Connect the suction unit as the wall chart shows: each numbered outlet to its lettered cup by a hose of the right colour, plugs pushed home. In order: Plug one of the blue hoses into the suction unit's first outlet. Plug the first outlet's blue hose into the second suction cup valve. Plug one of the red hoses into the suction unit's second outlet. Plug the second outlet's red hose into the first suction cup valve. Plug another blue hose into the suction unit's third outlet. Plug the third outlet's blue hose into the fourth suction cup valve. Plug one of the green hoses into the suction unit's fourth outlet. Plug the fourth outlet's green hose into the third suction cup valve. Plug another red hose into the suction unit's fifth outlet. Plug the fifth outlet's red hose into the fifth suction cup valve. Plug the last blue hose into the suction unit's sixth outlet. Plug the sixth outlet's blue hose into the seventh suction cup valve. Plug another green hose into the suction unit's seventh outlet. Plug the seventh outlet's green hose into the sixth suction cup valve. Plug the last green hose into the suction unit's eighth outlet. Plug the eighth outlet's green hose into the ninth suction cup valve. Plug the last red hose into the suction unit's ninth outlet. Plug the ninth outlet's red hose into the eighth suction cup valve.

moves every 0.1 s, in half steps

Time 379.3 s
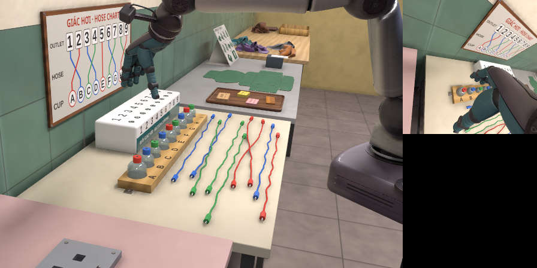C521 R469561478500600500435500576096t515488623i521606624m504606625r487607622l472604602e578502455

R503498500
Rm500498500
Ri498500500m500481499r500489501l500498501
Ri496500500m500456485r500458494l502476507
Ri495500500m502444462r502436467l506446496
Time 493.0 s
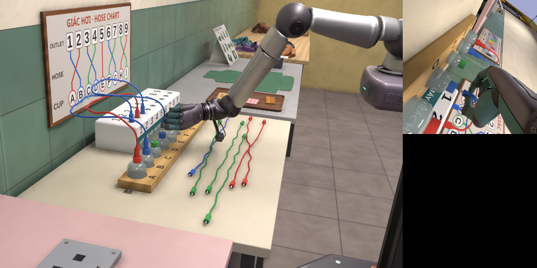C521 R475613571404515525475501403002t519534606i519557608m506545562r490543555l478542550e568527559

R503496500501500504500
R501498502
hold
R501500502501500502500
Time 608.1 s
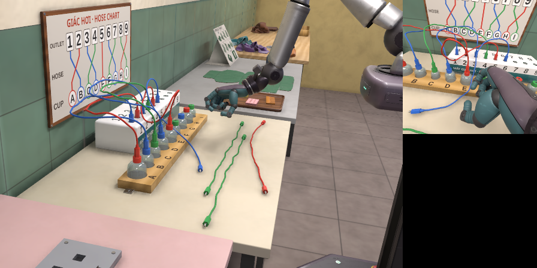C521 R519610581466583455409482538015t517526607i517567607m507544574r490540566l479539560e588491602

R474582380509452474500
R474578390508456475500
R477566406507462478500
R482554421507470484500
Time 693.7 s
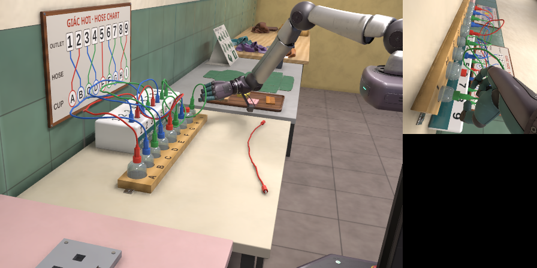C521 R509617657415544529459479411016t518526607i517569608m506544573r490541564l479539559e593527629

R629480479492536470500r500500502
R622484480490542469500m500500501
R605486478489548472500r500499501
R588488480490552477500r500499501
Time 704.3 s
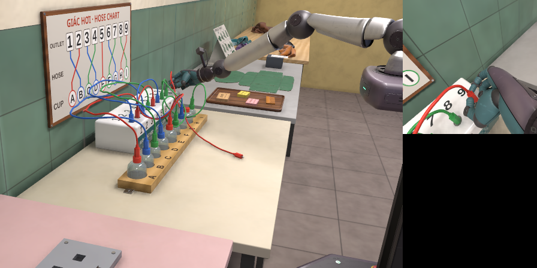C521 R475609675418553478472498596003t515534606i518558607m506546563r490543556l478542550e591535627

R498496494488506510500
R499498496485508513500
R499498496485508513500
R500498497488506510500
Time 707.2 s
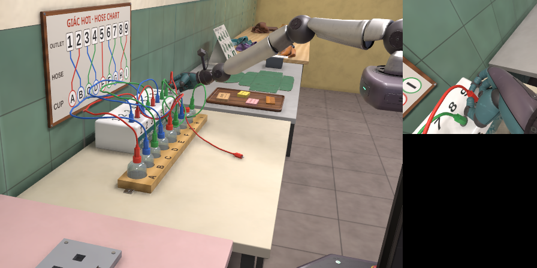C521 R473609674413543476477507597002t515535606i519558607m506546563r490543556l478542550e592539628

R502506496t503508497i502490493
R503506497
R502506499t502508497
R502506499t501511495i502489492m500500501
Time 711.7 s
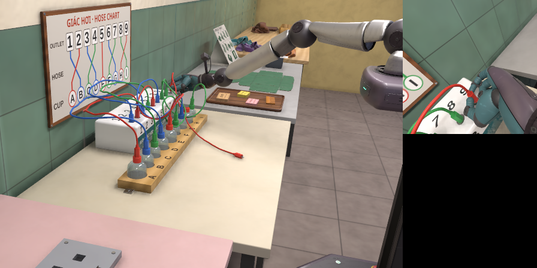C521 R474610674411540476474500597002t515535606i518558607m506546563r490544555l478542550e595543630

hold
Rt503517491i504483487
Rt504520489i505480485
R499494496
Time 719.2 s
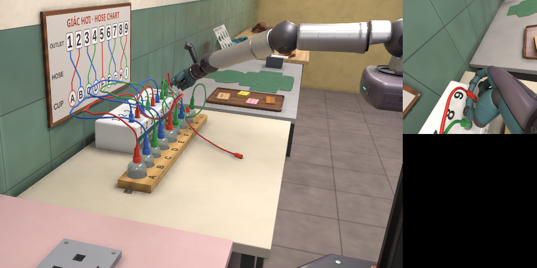C521 R473609675419559500510513599003t516534607i521557607m506546563r490544555l478542550e570542589

R504502502511492509500
R505502503515490511500e519448571
R506500500515490511500
R500494497511492509500t502512494i500489492
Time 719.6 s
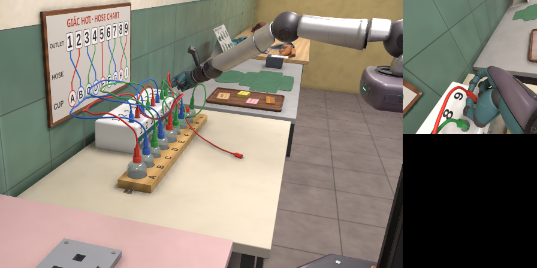C521 R473609676416554500504506600003t516534607i521557607m506546563r490544555l478542550e573535599

R499492496507494508500t503514493i501487491
Rt503513494i500488492
Rt502510496i500491494
hold
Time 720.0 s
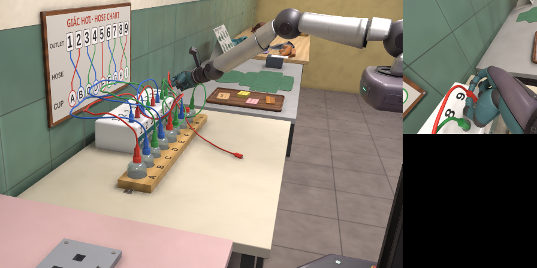C521 R473609675415552500502504600003t517534607i520557607m506546563r490544555l478542550e576533604

hold
hold
hold
hold
R502498499503498497500
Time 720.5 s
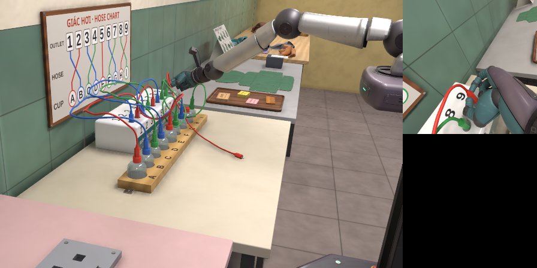C521 R473609675415552500502504600003t516534607i518558607m506546563r490544555l478542550e576533604

R497500500506496495500
R496502498508494493500
R499508498506496495500
R502508499
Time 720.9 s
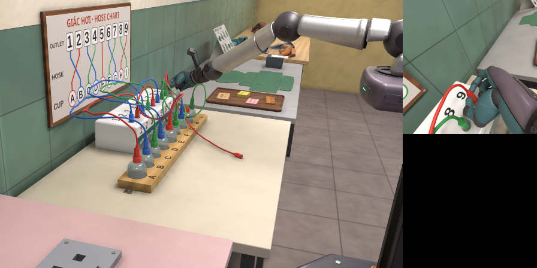C521 R472610675417555499499500600003t516534607i518558607m506546563r490544555l478542550e575535603

R503508500
R504506499
R504506499
R504504499
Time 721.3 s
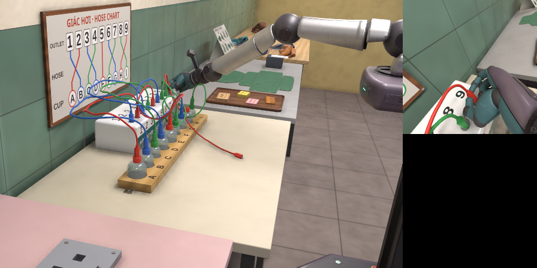C521 R472611675417555500499500600003t516534607i518558607m506546563r490544555l478542550e575537602

R504506499
R504506499i502490494
R504508499t501511495i502489493
Rt501513494i503487492
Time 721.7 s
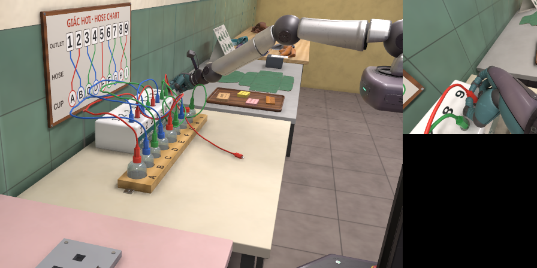C521 R471612675416555500499499600003t516534607i518558607m506546563r490544555l478542550e575538602

R504498499500500500500t501516492i503485490
Rt502517491i504484489
hold
hold
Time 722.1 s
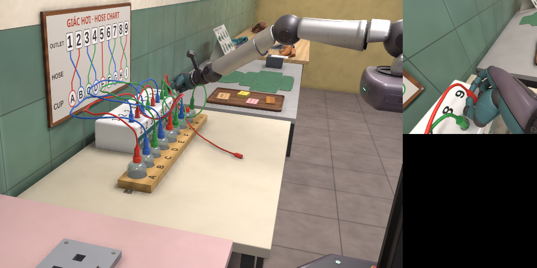C521 R472612675417555500499499600002t516535606i518558607m506546563r490544555l478542550e575537602

hold
hold
Rt501515492
Rt501511495i503488492m500500499
Rt500509497i502490494
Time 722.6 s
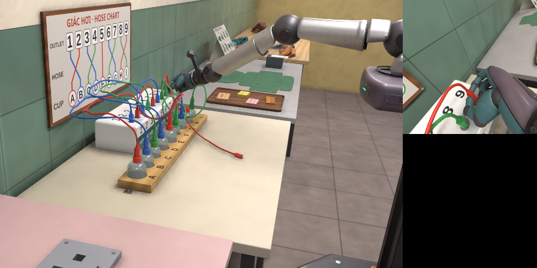C521 R472612675417555500499499600002t516535606i519558607m506546563r490544555l478542550e575537602

Rt500510496
Rt501512494i503487492
R510498499501500502500t501515492i503486490m500500501
R514500498503500500500t502518490i504483488
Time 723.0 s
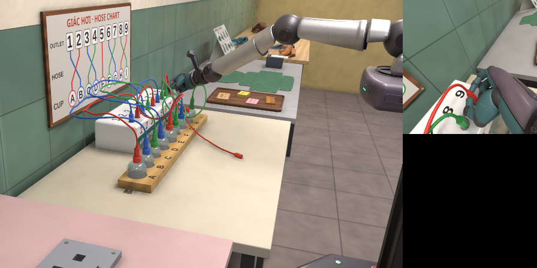C521 R472611675416555500499499600002t516535607i519558607m506546562r490544555l478542550e575537603

R514502498503500500500t502520489i504482487
R511506498504500499500t503520488i504481486
R509508498506500500500
R509512498t502520488
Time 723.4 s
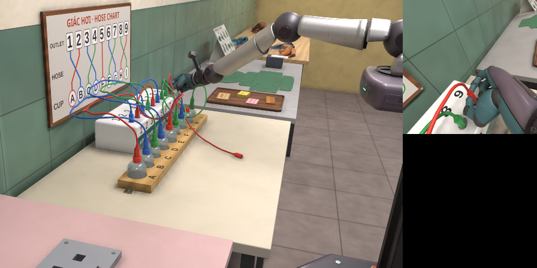C521 R473611675416555501499496600002t516535606i519558607m506546563r490544555l478542550e575536603

R509516498503500495500
R510518497504500486500
R510518497
R507520496
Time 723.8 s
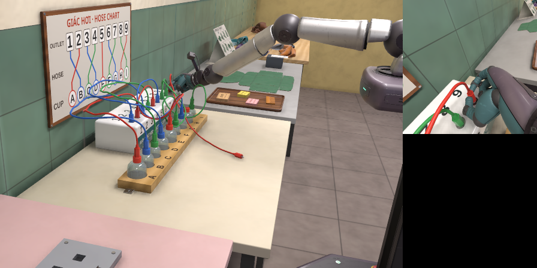C521 R473612675419558503499493600002t517535606i519558607m506546563r490544555l478542550e574537600

R509522498
R509524498
R509526498
R509526498
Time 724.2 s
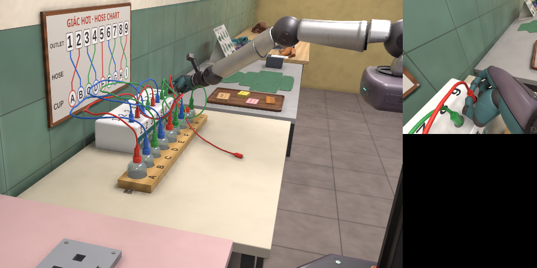C521 R473614675419559503499493600002t518535606i519558607m506546563r490544555l478542550e574539600

hold
hold
R503498500500500500500
hold
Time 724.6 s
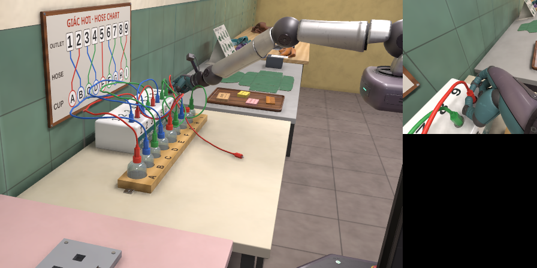C521 R473614675419559503499493600002t518535606i519558607m506546563r490544555l478542550e574539600

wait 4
Rt499514492i503486491
Rt500503498i501496498
Rt500498500i500501500
Rt500496500i500504500
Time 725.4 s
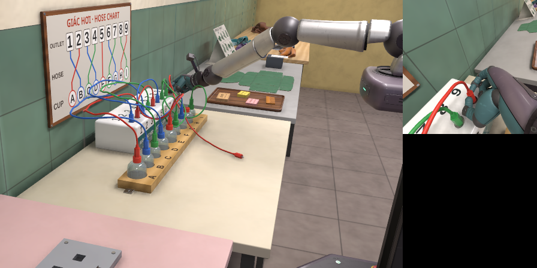C521 R473614675419559503499493600004t518533606i519559607m506546563r490544555l478542550e574539600

Rt500494501i499508500m500500501r500499501l500500501
Rt499492500i498510500m500499505r500498504l500498504
Rt500495500i499506500m500498507r500496506l501498506
Rt500498500m500498508r500498509l501499503
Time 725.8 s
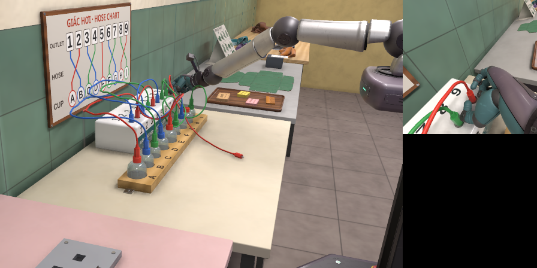C521 R473614675419559503499493600016t517526606i517568607m506544568r490540560l478540555e574539600

Rm500500506r500499507l501498503
Rt500501500i500500501m500500504r500500506l501498503
R508496503r500500507
R523486509500498500500r500501506l500500502
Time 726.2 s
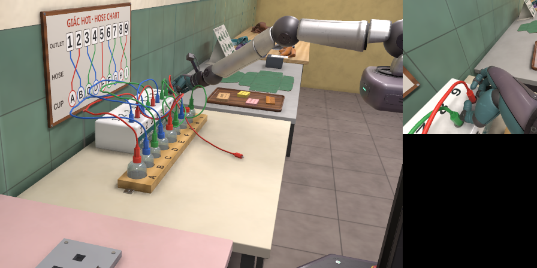C521 R473614675419559504499493600015t518526607i517568608m506544573r490539567l479538558e574538600

R540472513501496502500m500500501
R548456519506488500500l500501501
R548444522511478501500r500501498
R548438528515470503500r500500496
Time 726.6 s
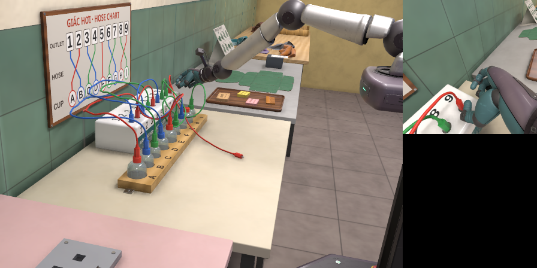C521 R481608679419559501494490599015t518526607i517568608m506544574r490541570l479539559e579526609

R547430531522462505500
R550424531528456505500
R558422524530452504500r500500499
R568426515528450502500
